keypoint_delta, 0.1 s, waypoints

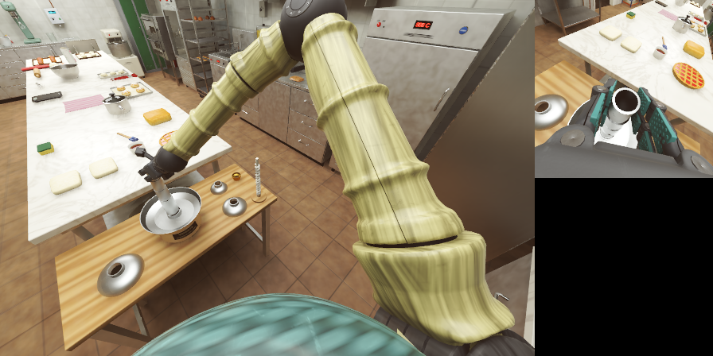R -446 492 544, -70 59 39, 48 0 88, 35. Camera 863, 0 69 72, 100 0 0

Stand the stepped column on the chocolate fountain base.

R501508501517502529483503468
